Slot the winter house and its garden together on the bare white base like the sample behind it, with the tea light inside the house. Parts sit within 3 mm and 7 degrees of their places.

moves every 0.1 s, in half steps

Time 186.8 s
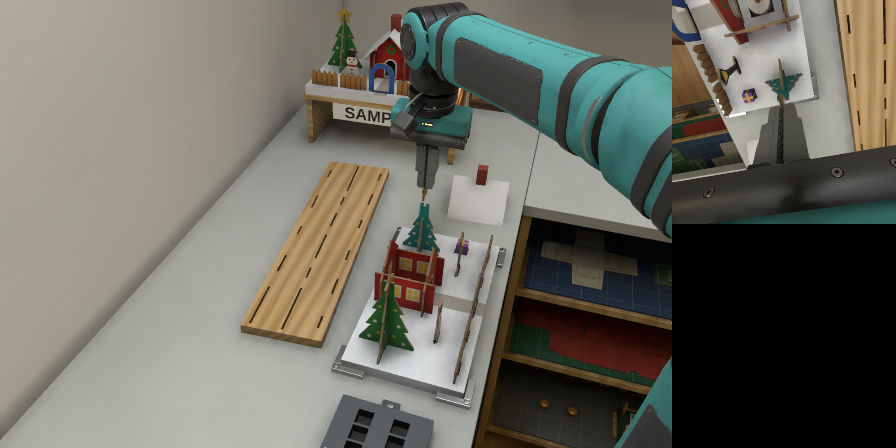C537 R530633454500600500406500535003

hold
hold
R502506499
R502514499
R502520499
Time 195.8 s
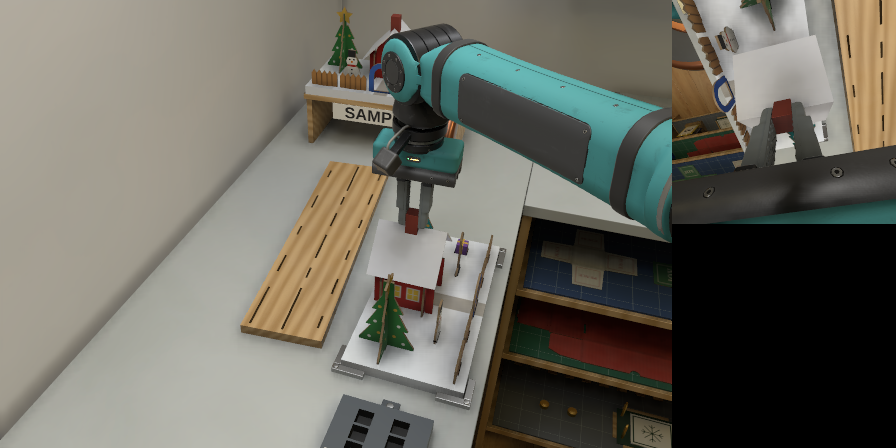C537 R522632428500600500406500535017

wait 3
R502498499
hold
hold
R502498499
hold
hold
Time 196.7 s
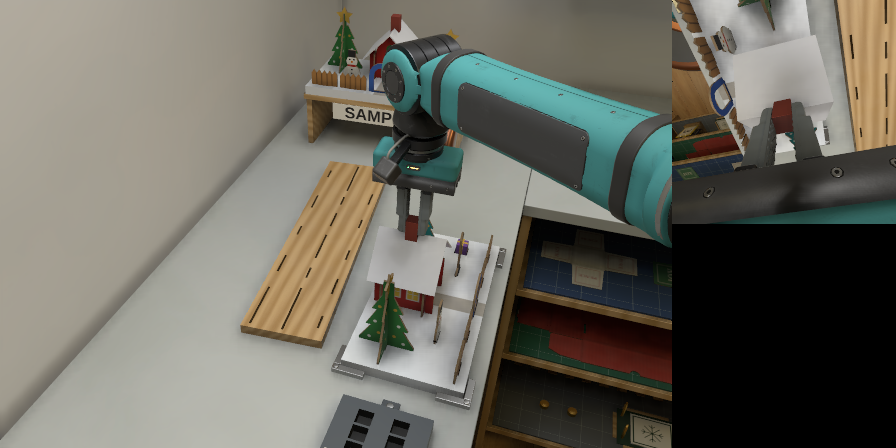C537 R522635428500600500406500535017

R502508499
R502516499
R502524499
R501526497
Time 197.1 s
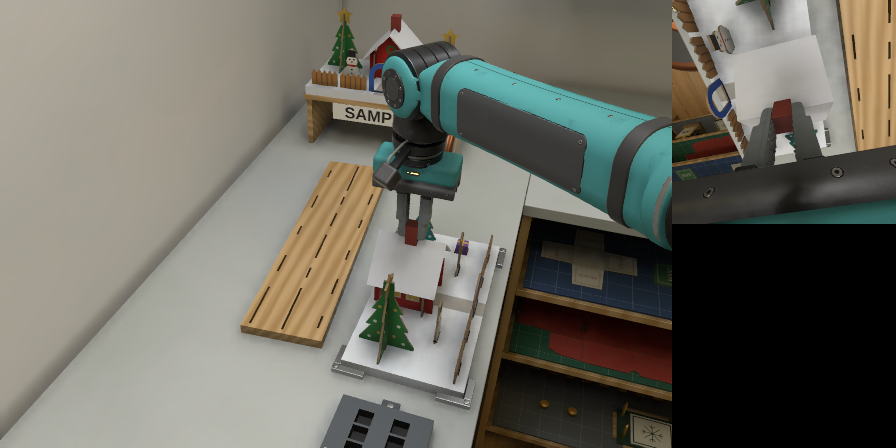C537 R522637428500600500406500535017

R501518497
hold
hold
R502500499500500500533
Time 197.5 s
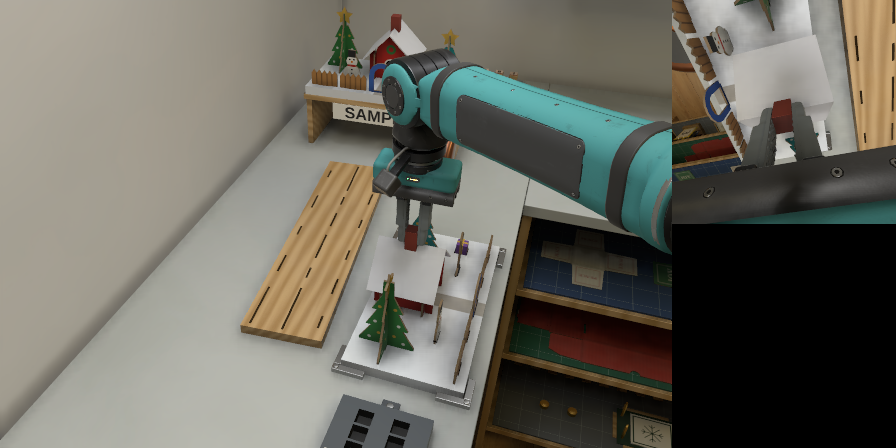C537 R522639427500600500406500535017

hold
hold
hold
R501494497
